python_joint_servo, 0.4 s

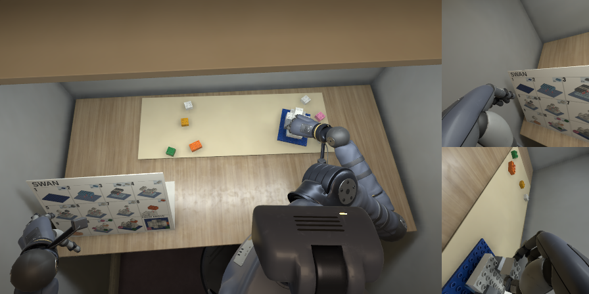R joints -52 18 53 135 60 -53 -63, 258 -489 111, 28 -49 -82, 87 49 0, 15, tips 15 26 124, 16 67 125, 6 45 63, -10 43 56, -22 42 51. L joints 61 64 -35 119 66 -94 41, 503 313 340, 0 0 -100, -100 0 0, 96, tips 15 12 123, 21 -106 124, 4 -106 125, -13 -107 122, -28 -104 102. Torso joints 734. Camera 167 85 1098, 24 -29 -93, -74 -68 2
right.servo_j([-0.901, 0.307, 0.925, 2.358, 1.044, -0.930, -1.104])
right.gripper.move(0.015)
right.move_thumb(0.015, 0.026, 0.124)
right.move_index(0.016, 0.067, 0.125)
right.move_middle(0.006, 0.045, 0.063)
right.move_ring(-0.010, 0.043, 0.056)
right.move_little(-0.022, 0.042, 0.051)
left.servo_j([1.066, 1.123, -0.606, 2.080, 1.148, -1.648, 0.716])
left.gripper.move(0.096)
left.move_thumb(0.015, 0.012, 0.123)
left.move_index(0.021, -0.106, 0.124)
left.move_middle(0.004, -0.106, 0.125)
left.move_ring(-0.013, -0.107, 0.122)
left.move_little(-0.028, -0.104, 0.102)
torso.move(0.734)

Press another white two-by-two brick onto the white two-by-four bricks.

right.servo_j([-0.901, 0.264, 0.941, 2.336, 1.081, -0.932, -1.181])
right.gripper.move(0.000)
right.move_thumb(0.017, 0.047, 0.118)
right.move_index(0.018, 0.047, 0.119)
right.move_ring(-0.010, 0.043, 0.055)
right.move_little(-0.021, 0.041, 0.052)
left.servo_j([1.063, 1.125, -0.606, 2.080, 1.146, -1.644, 0.716])
